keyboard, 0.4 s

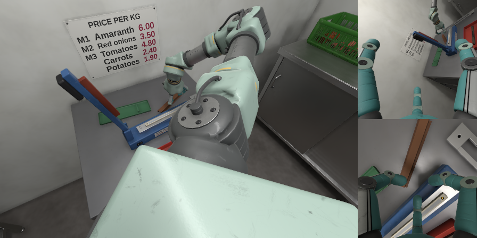R -27 587 635, -5 94 33, 70 27 -66, 44, tips 0 -30 132, 26 15 133, -26 15 133. L -428 249 9, 38 7 92, 83 41 -38, 142, tips 0 82 147, 71 -41 147, -71 -41 147. Base. Head -73 51. Camera 693, 0 77 63, 100 0 0

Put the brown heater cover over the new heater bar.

R> d5 f28 w50 k13 q5 l3 x1 L> w1
